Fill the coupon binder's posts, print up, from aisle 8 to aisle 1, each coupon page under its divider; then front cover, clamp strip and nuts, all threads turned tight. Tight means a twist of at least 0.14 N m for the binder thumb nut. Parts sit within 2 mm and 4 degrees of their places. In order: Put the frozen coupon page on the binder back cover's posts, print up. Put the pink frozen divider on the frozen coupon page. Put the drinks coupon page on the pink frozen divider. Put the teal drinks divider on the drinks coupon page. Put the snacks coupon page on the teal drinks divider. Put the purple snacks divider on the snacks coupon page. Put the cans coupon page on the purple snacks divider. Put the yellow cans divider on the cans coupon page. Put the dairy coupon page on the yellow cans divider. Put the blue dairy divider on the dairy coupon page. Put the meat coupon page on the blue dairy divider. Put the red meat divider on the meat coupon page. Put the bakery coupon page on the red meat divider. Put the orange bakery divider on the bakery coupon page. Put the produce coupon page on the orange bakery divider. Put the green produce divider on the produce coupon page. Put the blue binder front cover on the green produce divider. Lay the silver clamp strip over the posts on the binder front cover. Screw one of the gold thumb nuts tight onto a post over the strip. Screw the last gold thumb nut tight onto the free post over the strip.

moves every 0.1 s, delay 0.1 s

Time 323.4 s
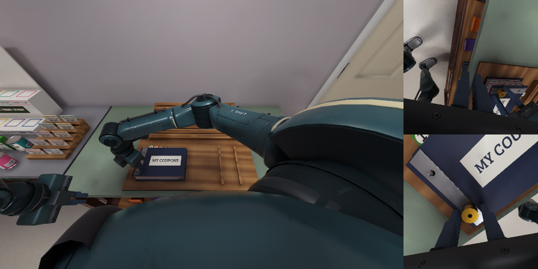C548 R430633322500600500596500471033e504561332 L405615286509596526500474596007e372528211 E465549

R500500500500444500500
R500500500499443499500
R499499500500443500500e497493501
R499499500500443500500
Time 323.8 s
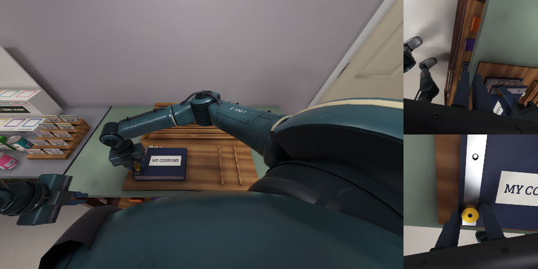C548 R430633322500600500586500551033e503559332 L405615286509596526500474596007e372528211 E465549

R500500500500444500500
R500500500499444499500e498496500
R501500500500444499500
R500500500500443500500e497494501
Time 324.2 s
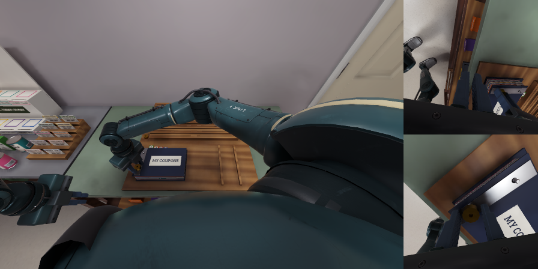C548 R430633322501600500522500598033e502557332 L405615286509596526500474597007e372528211 E465549

R500500500499443500500
R500499500499443500500
R500500500500443500500e497496500
R500500500500443500500
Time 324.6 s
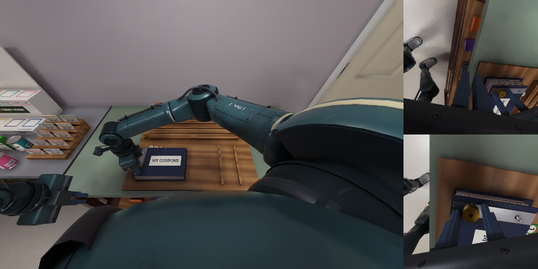C548 R430633322500600500443500582033e502555333 L405615286509596526500474597007e372528211 E465549

R500500500500444500500
R500500500500444500500e497497500
R500500500500443500500
R500500500499443500500
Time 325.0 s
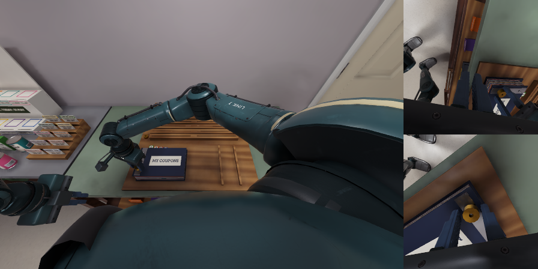C548 R430633322500600500401500513033e501554333 L405615286509596526500474596007e372528211 E465549

R500500500500444499500e499496500
R500500500500443500500
R500499499500443500500
R500500500499444500500e498497500
